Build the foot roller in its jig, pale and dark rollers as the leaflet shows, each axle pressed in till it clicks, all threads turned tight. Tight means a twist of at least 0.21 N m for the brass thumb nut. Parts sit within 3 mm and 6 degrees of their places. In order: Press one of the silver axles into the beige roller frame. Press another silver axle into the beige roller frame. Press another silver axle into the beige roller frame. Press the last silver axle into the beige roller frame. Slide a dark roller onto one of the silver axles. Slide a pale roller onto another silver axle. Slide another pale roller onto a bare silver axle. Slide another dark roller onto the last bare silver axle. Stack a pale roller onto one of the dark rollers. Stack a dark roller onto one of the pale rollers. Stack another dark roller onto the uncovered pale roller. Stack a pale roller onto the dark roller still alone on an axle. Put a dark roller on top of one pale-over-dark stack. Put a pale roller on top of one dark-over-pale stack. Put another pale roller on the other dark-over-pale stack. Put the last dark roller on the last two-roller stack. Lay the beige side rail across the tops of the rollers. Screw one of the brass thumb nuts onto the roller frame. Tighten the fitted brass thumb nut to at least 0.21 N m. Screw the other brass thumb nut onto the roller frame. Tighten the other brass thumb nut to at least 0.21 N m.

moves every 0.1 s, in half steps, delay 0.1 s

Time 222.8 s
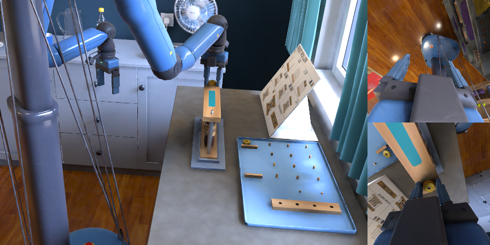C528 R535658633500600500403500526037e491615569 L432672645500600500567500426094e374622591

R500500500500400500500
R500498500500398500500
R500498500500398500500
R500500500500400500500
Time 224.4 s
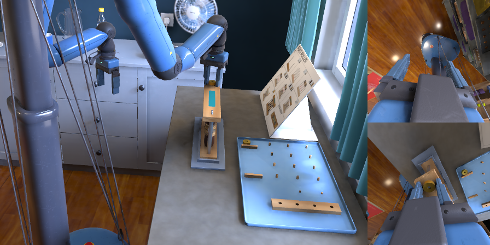C528 R535658634500600500595500468037e491615569 L432672645500600500567500426094e374622591

R500498500500406500483
R500500500500442500500
hold
hold
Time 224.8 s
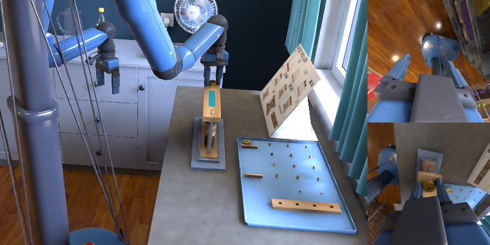C528 R535658634500600500595500531036e491615569 L432672645500600500567500426094e374622591

hold
hold
hold
hold
R500498500500542500504
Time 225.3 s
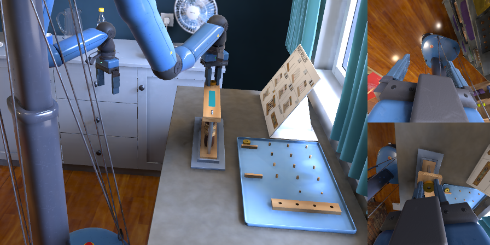C528 R535658634500600500595500531027e491615569 L432672645500600500567500426094e374622591

R500498500500584500500
R500498500500598500500
R500498500500600500500
R498498499500600500500
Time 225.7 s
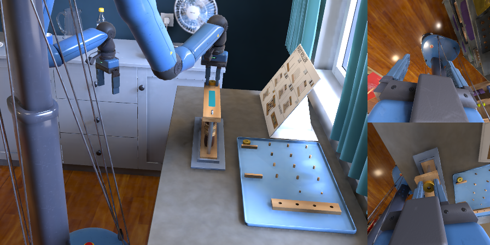C528 R535658634500600500596500472027e491615569 L432672645500600500567500426094e374622591

R498498499500598500500
R498498499500598500500
R498498499500600500500
R498498499500600500500
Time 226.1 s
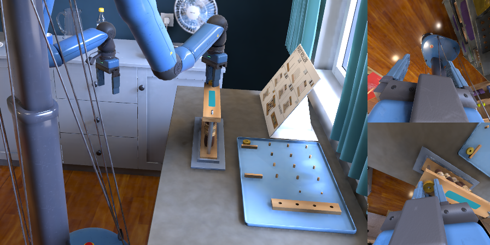C528 R535658634500600500551500414027e491615569 L432672645500600500567500426094e374622591

R498498499500600500500
R500500500500600500500
R500500500500600500500
R498500499500600500500
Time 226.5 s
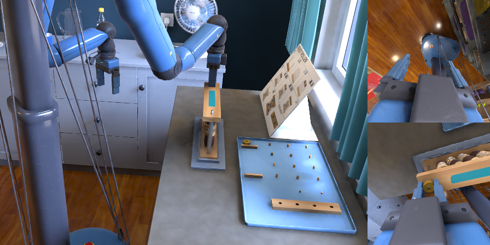C528 R535658634500600500477500403027e491615569 L432672645500600500567500426094e374622591

R498500499500600500500
R500500500500598500500
R500500500502598501500
R500500500502600501500
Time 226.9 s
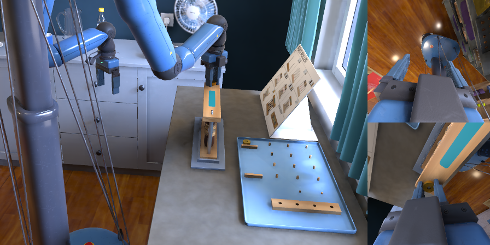C528 R535658633500600500417500445027e491615569 L432672645500600500567500426094e374622591

R500500500500596500500
R500500500500562500500
R498500499500524500490
hold
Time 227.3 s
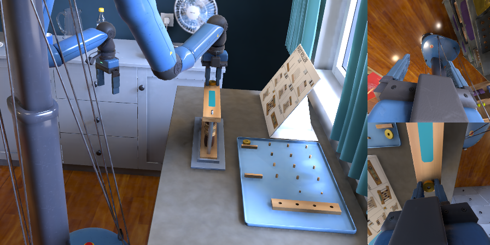C528 R535658634500600500400500495029e491615569 L432672645500600500567500426094e374622591

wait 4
R499498497500500500512
hold
hold
R501500498500492500500
R500500500500454500500
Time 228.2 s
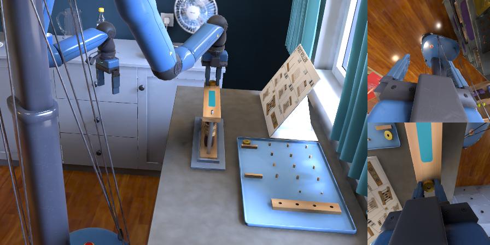C528 R535658634500600500400500495035e491615568 L432672645500600500567500426094e374622591

R498498499500412500500
R500498500500394500500
R500500500500390500500
R500500500500390500500
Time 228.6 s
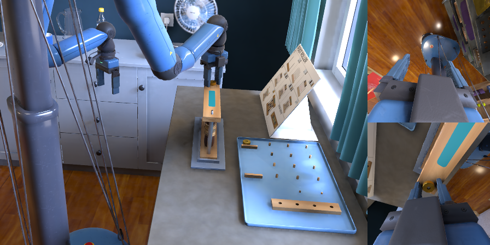C528 R535658633500600500423500436041e491615569 L432672645500600500567500426094e374622591

R500500500500392500500
R500500500500392500500
R500498500500390500500
R500498500501390498500
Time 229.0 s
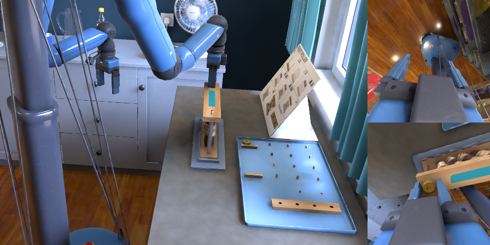C528 R535658633500600500496500400041e491615569 L432672645500600500567500426094e374622591

R500500500501390498500
R500500500500390500500
R500500500500398500500
R500500500500438500500
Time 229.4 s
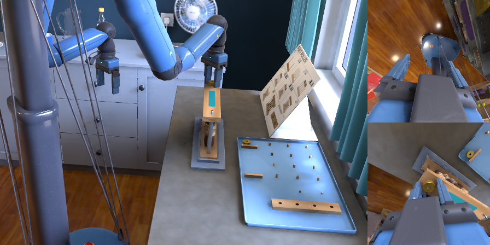C528 R535658633500600501577500437041e491615568 L432672645500600500567500426094e374622591

hold
R500500500500496500500
hold
hold
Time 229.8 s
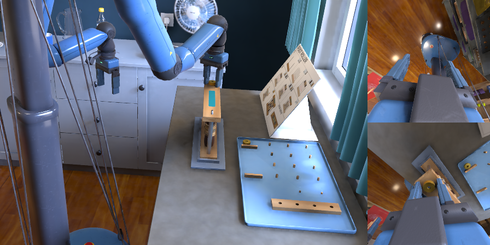C528 R535658633500600501583500445041e491615568 L432672645500600500567500426094e374622591

R500480500
R504462498500500500494
R519464488500496500500
R538478476500490500500
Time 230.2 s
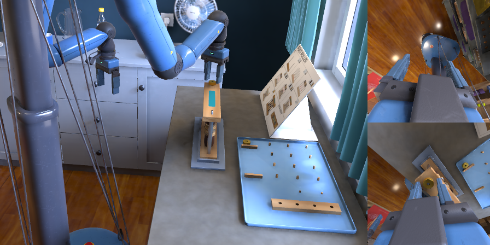C528 R536653633500600501583500445041e492615569 L432672645500600500567500426094e374622591

R560498461500484500500
R574518449500480500500
R574542446501478498500
R567562449501478498500
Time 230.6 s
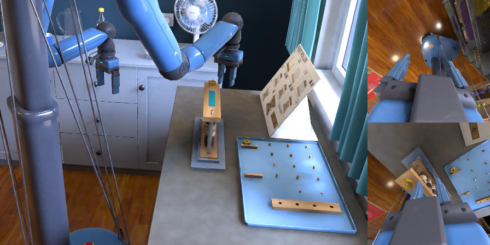C528 R550654624500600501590501456035e497614566 L432672645500600500567499426094e374622591

R556576452501478498500
R548582454501480498500
R542586453501480498500
R537586452501480498500
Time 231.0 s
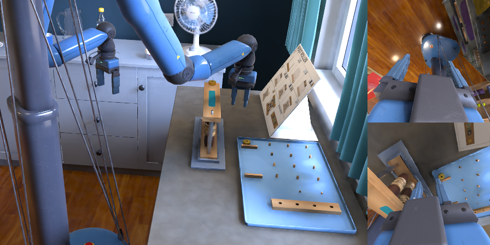C528 R562671613500600502596501471035e501615561 L432672645500600500567500426094e374622591

R534584450498478499500
R528576452498478499500
R519558460498482499500
R510538471496488500500
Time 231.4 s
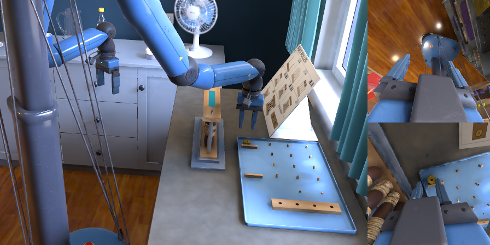C528 R569689602500600501599501487035e504615557 L432672645500600500567500426094e374622591

R505518484
hold
R500500500501500498500
hold
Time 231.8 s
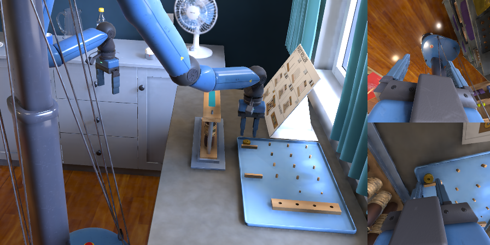C528 R570693599500600499600500491035e505614556 L432672645500600500567500426094e374622591

hold
R497512501
R497524501
R500532500
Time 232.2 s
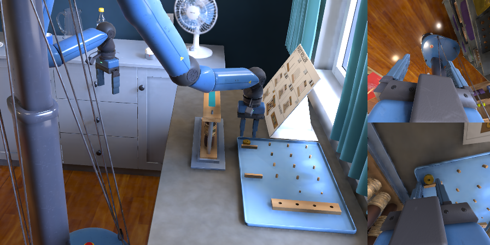C528 R569695599500600500600500491035e505614556 L432672645500600500567500426094e374622591

R500536500500500500465
R500532500
R500524500
R500514500
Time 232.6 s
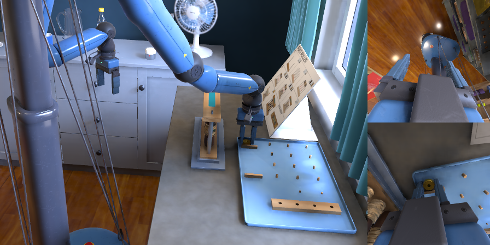C528 R569701599500600500600500491029e508612558 L432672645500600500567500426094e374622591

hold
hold
hold
hold
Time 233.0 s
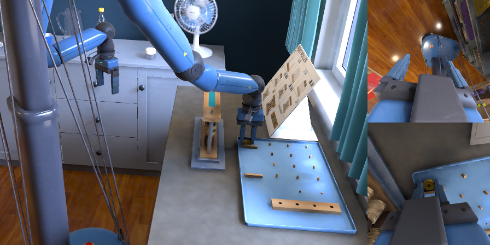C528 R569701599500600500600500491029e509611559 L432672644501600500567499426094e374622591

hold
R498494499
R498474499
R504450500500496500500
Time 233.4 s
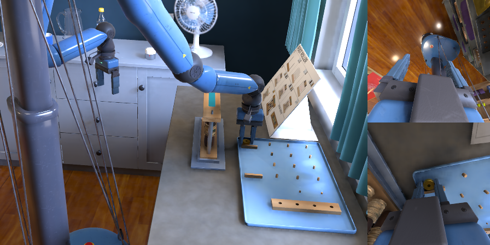C528 R569699599500600500600500491029e507613557 L432672645500600500567500426094e374622591

R505440499500492500500
R505448499500488500500
R507462500499486502500
R514458499499480502500
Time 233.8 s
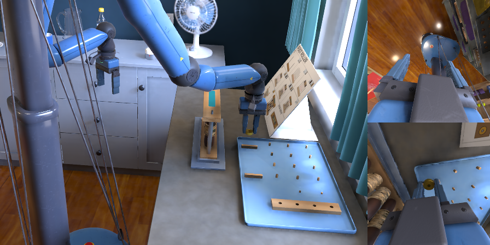C528 R570689599500600500600500498029e505614556 L432672645500600500567500426094e374622591

R523446500500472500500
R525436501500468500500
R523430500500466500500
R522430499500464500500
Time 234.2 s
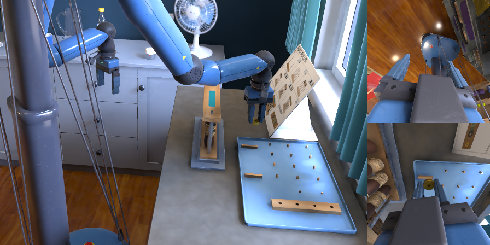C528 R576675599500600500597500523029e508612556 L432672645500600500567500426094e374622591

R524430498500464500500
R524428498500464500500
R524430498500464500500
R525434501500466500500
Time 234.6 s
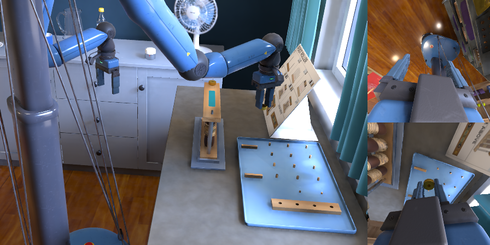C528 R581659599500600500587500549029e513609558 L432672645500600500567500426094e374622591

R522440499499468502500
R517452499499476502500
R512466500500484500500
R504484500
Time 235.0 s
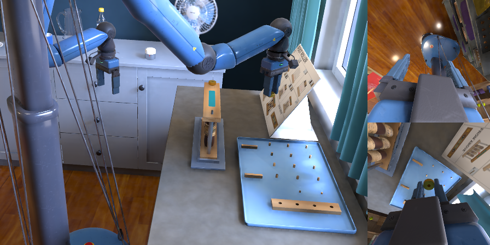C528 R585649598499600500577501564029e517605559 L432672645500600500567500426094e374622591

hold
R500498500500500500500
hold
B499500500
B493502500
R498500499 B482505499
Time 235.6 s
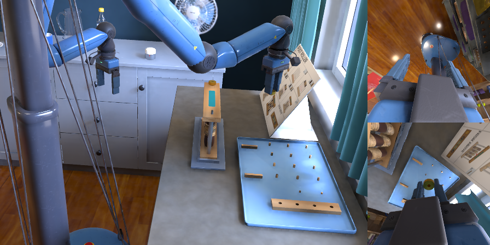C528 R585648599500600500575501566029e518605559 L432672645500600500567500426094e373622591

B469508499
B458511499
B449514499
B443516498
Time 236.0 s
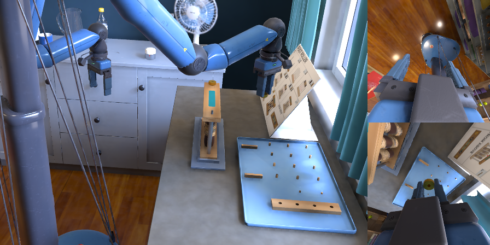C528 R575649594499600499576501565029e506605555 L422672640500600499567500426094e362622587

B441516498
B443515498
B447514499
B453513499
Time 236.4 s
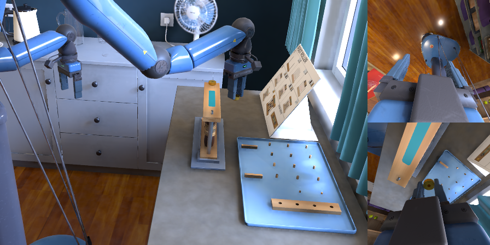C528 R548647582500600500576500565029e481605544 L396672630501600500567499426094e337622577

B462510499
B473507499
B485504499
hold
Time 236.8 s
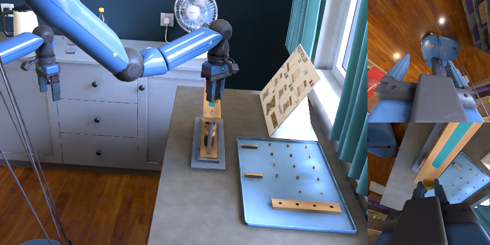C528 R531647575500600500576500565029e464605537 L379671623501600500567499425094e320622571

hold
hold
hold
hold
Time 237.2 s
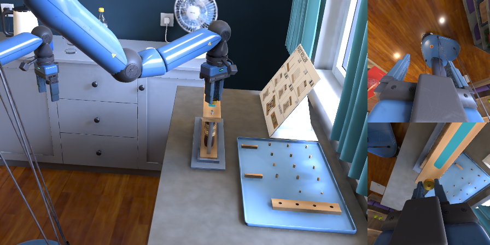C528 R532648575499600500576501565029e463605537 L379672623500600500566500425094e319622570

hold
hold
hold
hold
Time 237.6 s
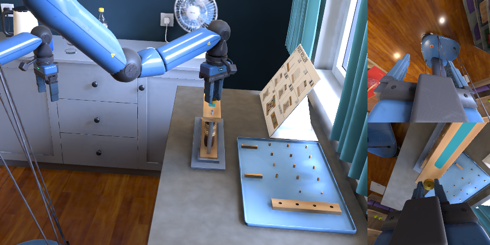C528 R531647575500600500576500565029e463605537 L378672623501600500566499425094e319622570

hold
R496506500
R489510498
R486510497
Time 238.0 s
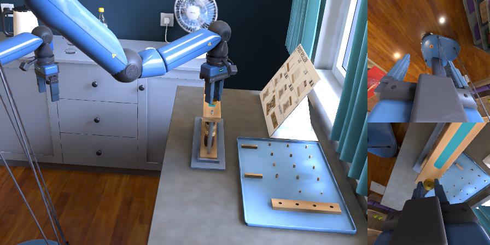C528 R531649575499600500576501565029e462605537 L379672623500600500566500425094e319622570

R488510497
hold
hold
R500500500
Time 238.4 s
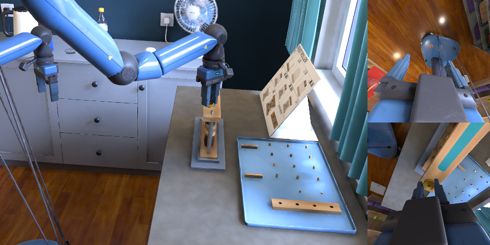C528 R529651575500600500576500565029e461607536 L378672623500600500566500425094e319622570

hold
R499498497
R507498488
R514498480
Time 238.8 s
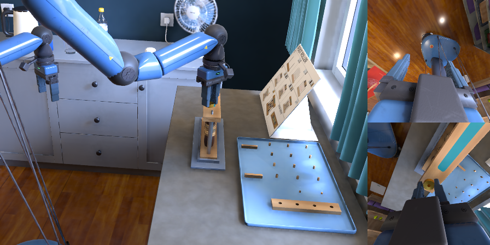C528 R529651575500600500576501565029e461607536 L379672623500600500566500425094e319622570

R513498482
R508500491
R502502497
R498504499
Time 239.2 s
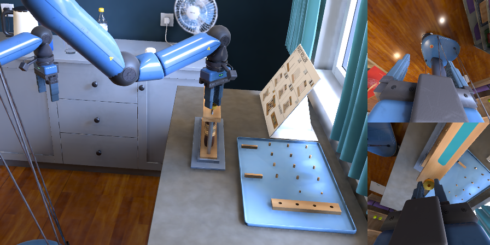C528 R531651571500600500576500565029e462607535 L379672623500600500566500425094e319622570

R498506499
R500508500
R500508500
R500506500
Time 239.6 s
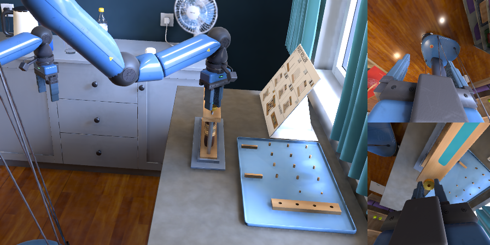C528 R531652571500600500576501565029e462607534 L379672623500600500566500425094e319622570

R500506500
R500506500
R498504499
hold
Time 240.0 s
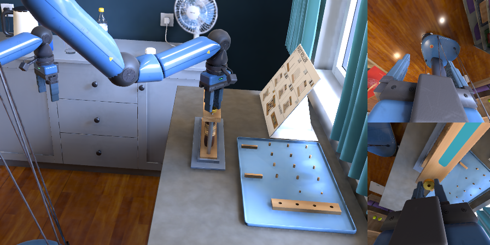C528 R531654571499600500576501565029e461607534 L379672623500600500566500425094e319622570

hold
R500500500500544500500
R500500500500588500500
R500502500500602500500
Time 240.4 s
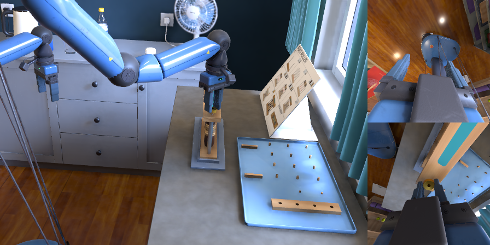C528 R531654571500600500584500554029e461607534 L379672623500600500566500425094e319622570

R500502500500602500500
R500502500500604500500
R500502500500604500500
R498502499500604500500
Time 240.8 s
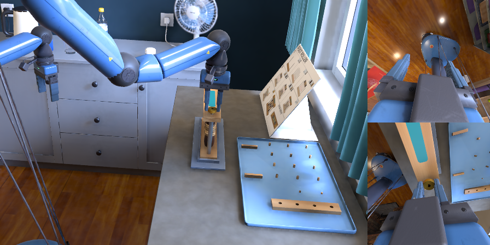C528 R531654571500600500598500479029e461607534 L379672623500600500566500425094e319622570

R498502499500602500500
R498502499499602502500
R498502499499604502500
R498502499500604500500
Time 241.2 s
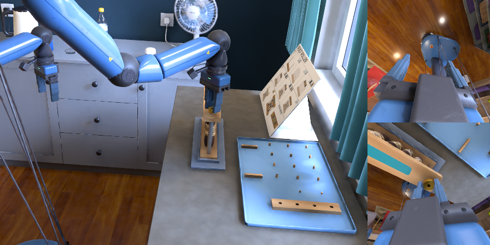C528 R531654571500600500554500416029e461607534 L379672623500600500566500425094e319622570

R498502499500604500500
R500502500499604502500
R500502500499604502500
R498502499498604499500
